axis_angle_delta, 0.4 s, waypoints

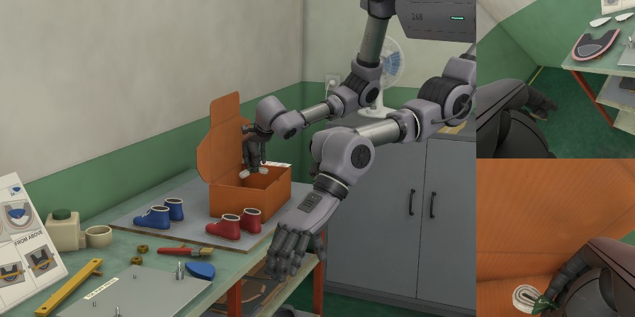R 289 -506 145, -2 0 -100, -16 -99 0, 10, tips 15 31 125, 21 56 126, 5 56 125, -11 49 121, -29 51 109. L 688 213 197, 0 0 -100, -100 0 0, 96, tips 15 12 123, 26 -105 124, 5 -106 125, -16 -106 122, -40 -102 103. Base. Camera 1360 1037 686, -53 -80 -26, -83 55 -1

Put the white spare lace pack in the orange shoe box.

right position: 0.0 -0.2 -4.9; rotation: 0.14 -0.83 0.54 0.9; gripper: 0.0; thumb: 0.0 0.2 0.0; index: 0.0 -0.2 -0.1; middle: 0.0 -0.1 0.0; ring: 0.0 0.0 0.0; little: 0.0 0.0 0.0
left position: 0.0 0.0 0.0
base: 0.0 0.0 0.0
